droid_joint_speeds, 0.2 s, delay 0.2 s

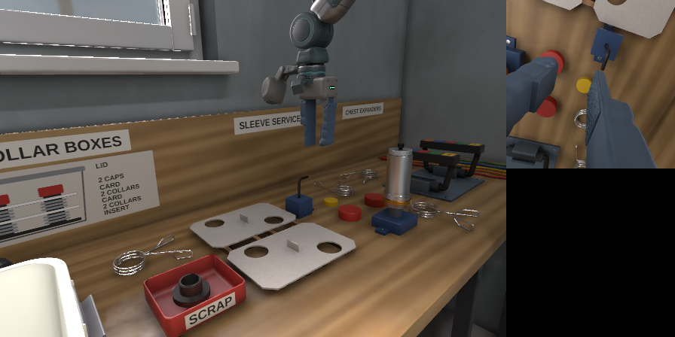R joints 11 46 85 0 49 98, 647 -123 974, -1 0 -100, 95 -33 -1, 34. Torso joints 262. Camera 360 553 1099, 55 -80 -25, -83 -56 -4

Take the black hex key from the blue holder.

[-0.02, 0.29, -0.12, 0.00, -0.17, 0.02, 0.62, 0.000]
